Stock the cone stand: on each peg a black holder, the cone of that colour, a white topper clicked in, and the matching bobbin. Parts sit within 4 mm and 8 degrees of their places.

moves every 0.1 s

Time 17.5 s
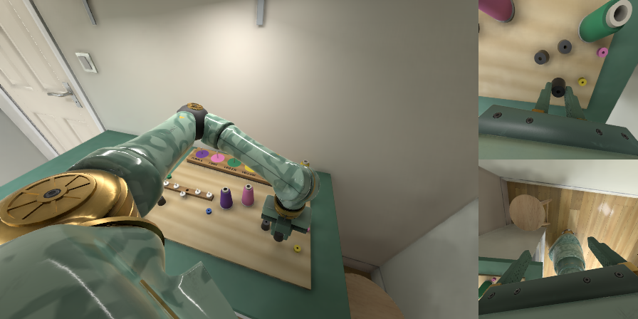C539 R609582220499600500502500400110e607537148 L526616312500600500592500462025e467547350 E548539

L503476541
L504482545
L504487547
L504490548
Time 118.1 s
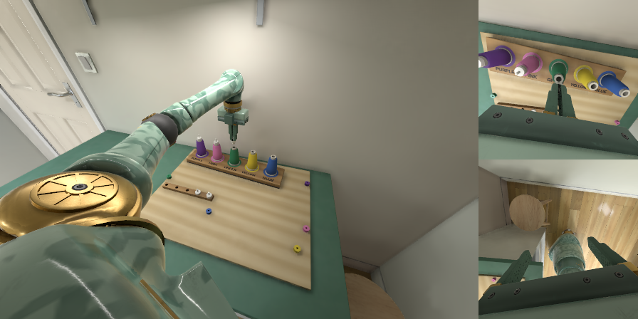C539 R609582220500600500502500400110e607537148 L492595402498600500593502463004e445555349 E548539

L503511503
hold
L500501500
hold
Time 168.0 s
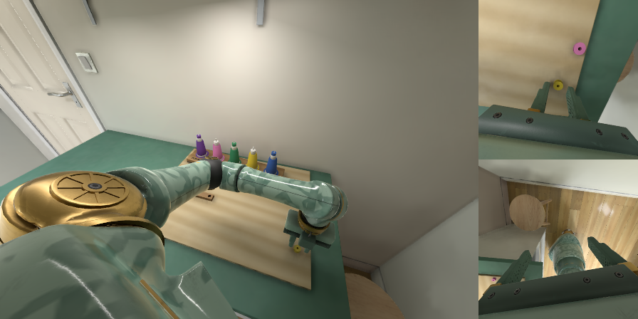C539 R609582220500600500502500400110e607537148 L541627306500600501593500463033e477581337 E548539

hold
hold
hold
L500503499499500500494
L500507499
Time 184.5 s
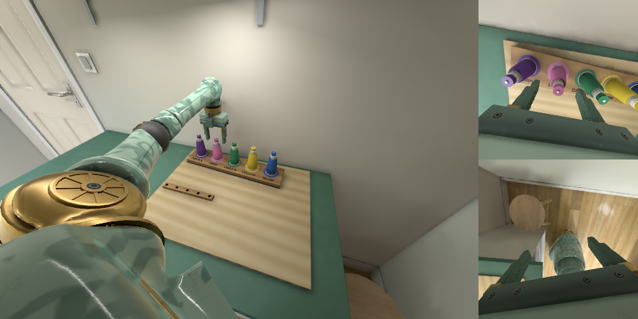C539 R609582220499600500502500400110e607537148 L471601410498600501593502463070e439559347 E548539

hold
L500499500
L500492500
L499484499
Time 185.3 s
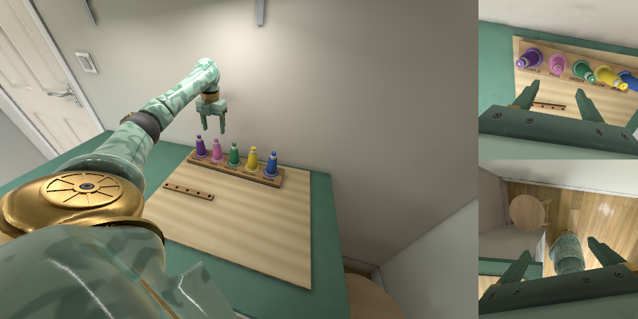C539 R609582220499600500502500400110e607537148 L471585404498600502593502463070e434553347 E548539

L494483460
L495494459
L497501468
L498505481
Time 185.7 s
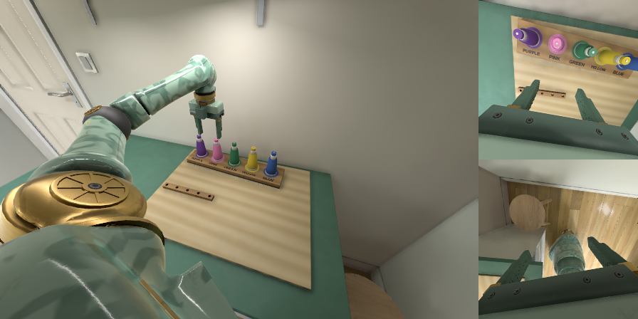C539 R609582220499600500502500400110e607537148 L469583389498600502593502463070e419547342 E548539

L499504491
hold
L500500499
hold
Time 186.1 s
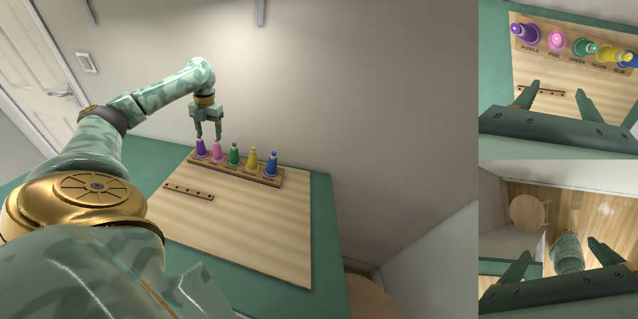C539 R609582220499600500502500400110e607537148 L469584388499600501593502463070e417546341 E548539

hold
hold
hold
hold
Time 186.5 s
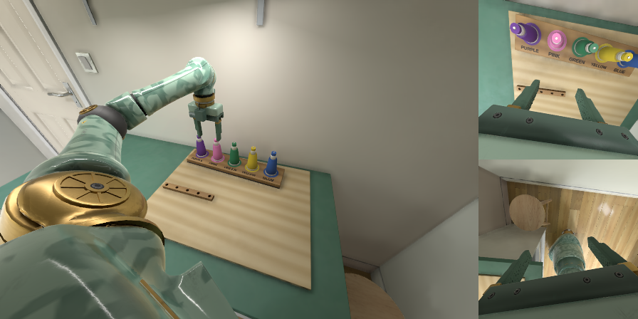C539 R609582220500600500502500400110e607537148 L469584387499600501593502463070e417546341 E548539

hold
hold
hold
hold
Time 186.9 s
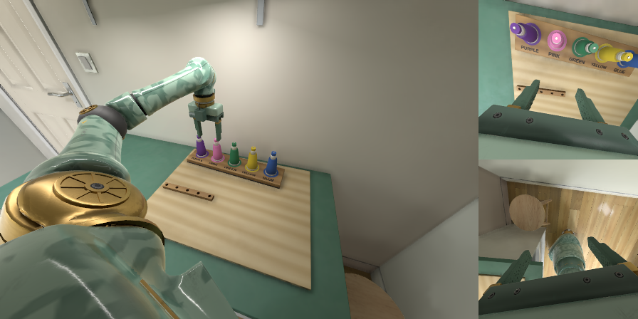C539 R609582220500600500502500400110e607537148 L469584387499600501593502463070e417546341 E548539

done
